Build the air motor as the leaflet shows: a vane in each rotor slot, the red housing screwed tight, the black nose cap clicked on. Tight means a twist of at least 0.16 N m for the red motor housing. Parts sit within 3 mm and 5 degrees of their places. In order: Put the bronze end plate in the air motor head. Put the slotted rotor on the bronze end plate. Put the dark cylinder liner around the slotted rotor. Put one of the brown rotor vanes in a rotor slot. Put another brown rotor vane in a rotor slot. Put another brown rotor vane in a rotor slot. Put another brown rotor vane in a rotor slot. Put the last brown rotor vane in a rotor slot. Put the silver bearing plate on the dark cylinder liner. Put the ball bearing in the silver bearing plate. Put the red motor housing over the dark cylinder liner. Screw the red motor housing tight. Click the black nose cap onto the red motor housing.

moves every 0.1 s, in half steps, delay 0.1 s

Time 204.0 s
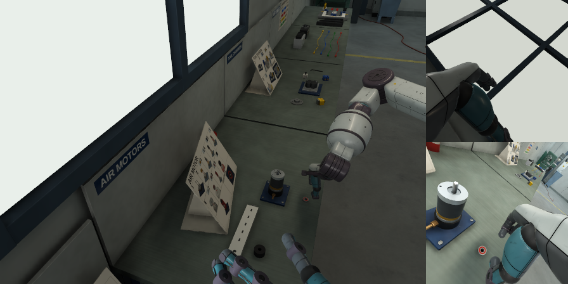C535 R601731486500600500512500599029t524524634i524593637m509554593e667637538 L516600319449482584575539554119t521514652i530370654m506370654e609727286

Rt500504499i501491498
Rt500504500i500497500
hold
Rt501499500i501496499m500500499
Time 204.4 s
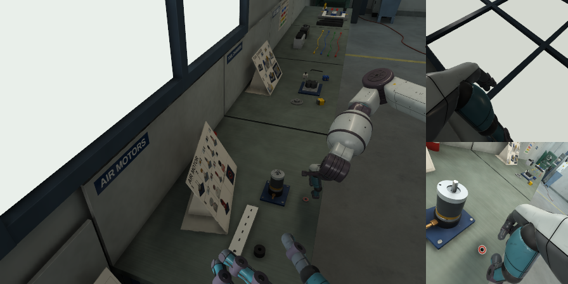C535 R601731486500600500512500599020t524530633i525586635m509554593e667637538 L516600319449482584575539554119t521514652i530370654m506370654e609727286

Rt500499500i500498500
Rt500502500i500498500
Rt500500499
R499508502t500501500m500500501
R494526508t500502500
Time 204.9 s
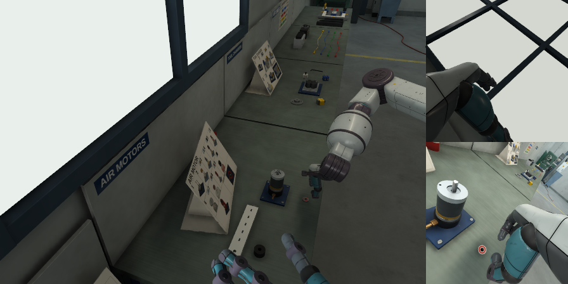C535 R601731486500600500512500599018t524530633i525584635m509554592e667637538 L516600319449482584575539554119t521514652i530370654m506370654e609727286

R491540513t500502500i500498499m500500499e493512498
R492546515t500501500i500501500m499500500e493514496
R492546515t500501500i500501500m499500500e494516495
R495546510501500502500i500501500m500500501e494520495
